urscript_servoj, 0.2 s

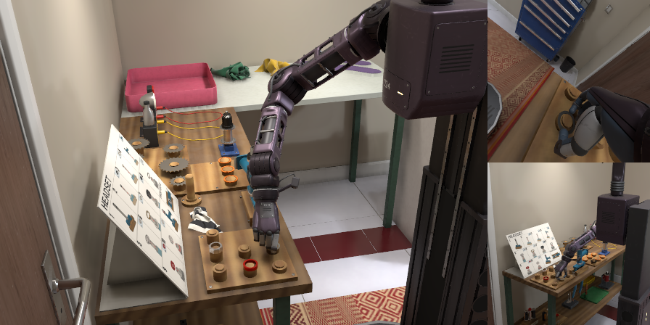R joints 48 34 -95 90 68 -30 -25, 389 -21 822, 0 -2 -100, 18 98 -2, 19, tips 14 17 91, 14 59 92, 5 37 59, -8 34 53, -18 33 48. Torso joints 799. Base. Camera 611 913 1557, -15 -88 -46, -98 19 -4
servoj([0.8432, 0.6007, -1.6502, 1.5726, 1.1930, -0.5254, -0.4380])
rq_move(196)
set_thumb([0.014, 0.017, 0.091])
set_index([0.014, 0.059, 0.092])
set_middle([0.005, 0.037, 0.059])
set_ring([-0.008, 0.034, 0.053])
set_little([-0.018, 0.033, 0.048])
set_torso([0.799])
set_base([0.000, 0.000, 0.0000])

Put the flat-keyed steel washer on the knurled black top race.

servoj([0.8428, 0.6002, -1.6508, 1.5713, 1.1938, -0.5243, -0.4392])
rq_move(243)
set_thumb([0.014, 0.022, 0.089])
set_index([0.015, 0.052, 0.090])
set_middle([0.005, 0.037, 0.055])
set_ring([-0.008, 0.034, 0.050])
set_little([-0.017, 0.034, 0.045])
